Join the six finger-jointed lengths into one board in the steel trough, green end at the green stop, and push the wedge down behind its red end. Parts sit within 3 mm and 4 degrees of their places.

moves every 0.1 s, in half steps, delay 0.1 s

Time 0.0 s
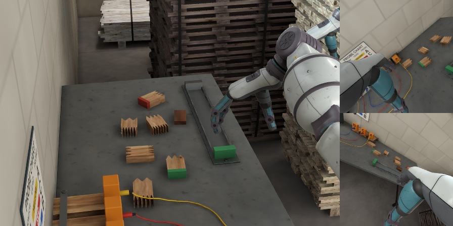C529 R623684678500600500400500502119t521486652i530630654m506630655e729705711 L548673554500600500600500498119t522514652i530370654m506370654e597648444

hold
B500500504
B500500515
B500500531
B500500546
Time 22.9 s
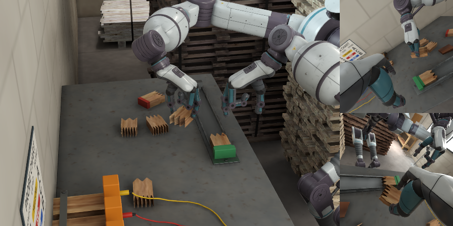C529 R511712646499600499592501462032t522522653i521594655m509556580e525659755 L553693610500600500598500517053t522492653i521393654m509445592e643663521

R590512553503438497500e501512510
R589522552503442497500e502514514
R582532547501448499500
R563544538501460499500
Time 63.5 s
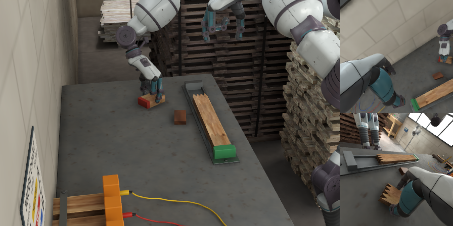C529 R477736723500600500569500428032t521521653i522593654m509554580e539622779 L538643637500600500598500518053t521492653i521393655m509446593e612642552

R511426503500532500500
R521428505500550500500
R529440509499558499500e566486604
R535450512499560499500e576498609 Le499500499
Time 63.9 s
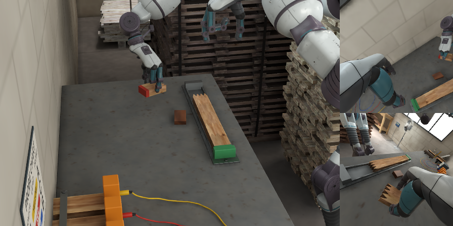C529 R479723724500600501554501416032t521521653i522593654m509555579e545614789 L538643637500600500598500518053t521492653i521393655m509446593e612642552

R539462514500560500500
R545470514500560500500
R546476513497560500500
R549484513497560500500
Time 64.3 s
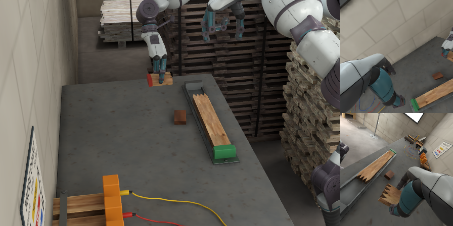C529 R485715726500600502520502402032t521521653i522593654m509555579e561613810 L538643637500600500598500518053t521492653i521393655m509446593e612642552

R549490513499560501500
R548494511500560500500
R546498510499558499500e597628567
R545500511499558499500e596638551 Le498506504
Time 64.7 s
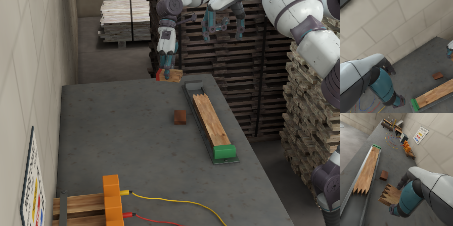C529 R496712729500600501473501404032t521521653i522593654m509555579e579626827 L538642637500600500598500518053t521492653i521393655m509446593e612642552

R546502513500558500500e596634538
R547502514501560501500e586612525
R549504516501562501500e577588517
R550506517501562501500e569570511
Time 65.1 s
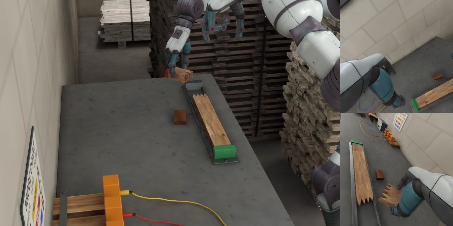C529 R504712731501600500441501419032t521521653i522593654m509555579e598652835 L538643637500600500598500518053t521492653i521393655m509446593e612643552

R553512517503560500500
R553520517501560499500
R553534517501560499500
R546544515501552499500
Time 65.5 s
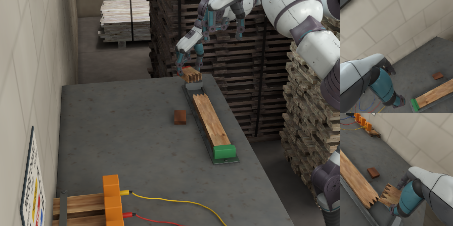C529 R514713734500600499413500451032t521521653i522593654m509555579e611666836 L538642637500600500598500518053t521492653i521393655m509446593e612643552

R531550510503536500500
R515546505504520499500
R504528502
R501510501501502499500
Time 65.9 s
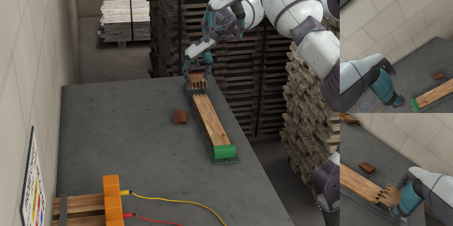C529 R522723736500600499402500481032t521521653i522593654m509555579e617674835 L539642637500600500598500518053t521492653i521393655m509446593e612643552

hold
hold
R500512503501500501500
R498528504
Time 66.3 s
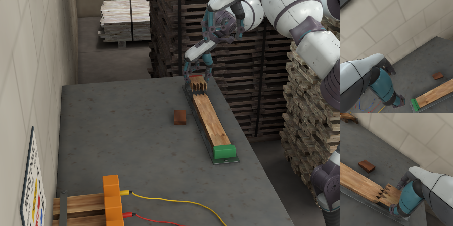C529 R522724737501600499402501483032t521521653i522593654m509555579e617674835 L538643637500600500598500518053t521492653i521393655m509446593e612643552

R500538503e503504497
R500538500
R500534500
R500530500
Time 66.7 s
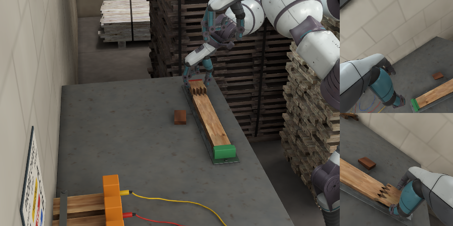C529 R522731737500600500402500482032t521521653i522593654m509555579e617675835 L538642637500600500598500518053t521492653i521393655m509446593e612642552

R500518497
R500512494
R502504490
R504502486
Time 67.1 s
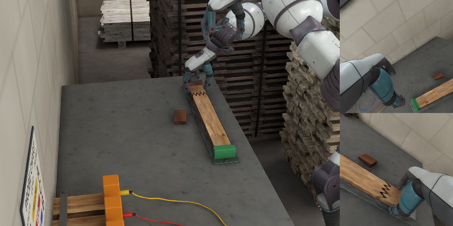C529 R522735736500600500402500483032t521521653i522593654m509555579e618677834 L538643637500600500598500518053t521492653i521393655m509446593e612643552

R504502486
R501502489
hold
R500502497
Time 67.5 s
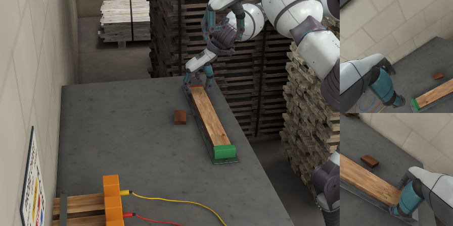C529 R522735734500600500402500483032t521521653i522593654m509555579e616677833 L538643637500600500598500518053t521492653i521393655m509446593e612643552

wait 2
Rt501512498i502487498
R501504499t501500500i500499500
Rt500499500i500501500
hold
R500502500i500501500
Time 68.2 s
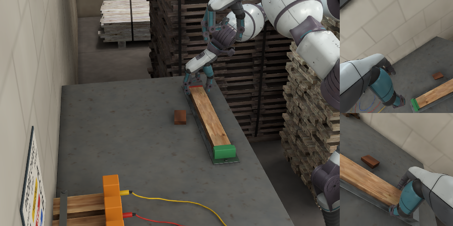C529 R523735734500600500402500483035t521519653i521595655m509555579e616677833 L538643637500600500598500518053t521492653i521393655m509446593e612643552

Rt500499500
Rt500495500i500505500m500500501
R500496500t500494500i500507500m500499507
R500474500t500496500i500505500m500498509
R497446497t500499500m500499509e487478506
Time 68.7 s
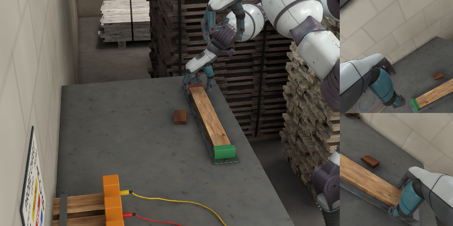C529 R523735734500600500402500483041t521515653i521600655m509554581e616677833 L538643637500600500598500518053t521492653i521393655m509446593e612643552

R492420488493502498500m500501507e483478505
R486412475483506496500t500501500i500499500e477486499
R474422453473508494500m500501503e465496491
R464442433468510494500e450502483
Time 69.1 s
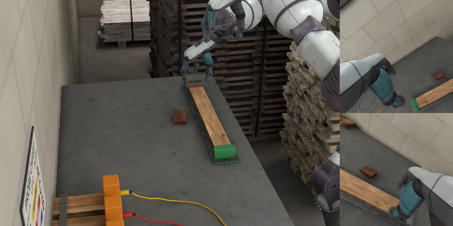C529 R521720730501600492401500485043t521514653i521601655m509554592e613674834 L539642637500600500598500518053t521492653i521393655m509446593e612642552

R456468421465512497500e448512474
R454488415463512498500e455530468
R454506412463512498500e466556458
R457520412463510498500
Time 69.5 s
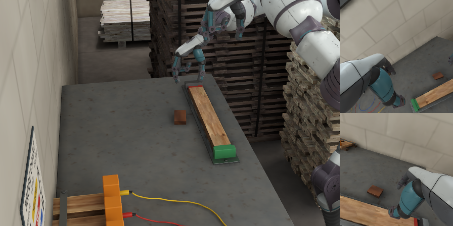C529 R514713715503596472400500492042t521515653i521601655m509554593e603676829 L538643637500600500598500518053t521492653i521393655m509446593e612642552

R465540424467510500500
R472558442472508501500
R485564465480506502500
R494558484489504502500
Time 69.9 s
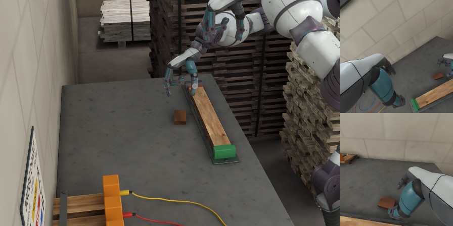C529 R506720700502588452400501498042t521515653i521601655m509554593e600692819 L538643637500600500598500518053t521492653i521393655m509446593e612643552

R500536497496502501500
R501516499
R500502500
hold
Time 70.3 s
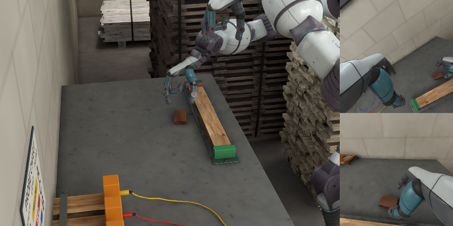C529 R505727697501585447400501500042t521515653i521601655m509554593e603698816 L538642637500600500598500518053t521492653i521393655m509446593e612643552

hold
R500520500t500504500i500496500
R500540497499500501500t500507500i500493500
R500554492t500510500i500490500
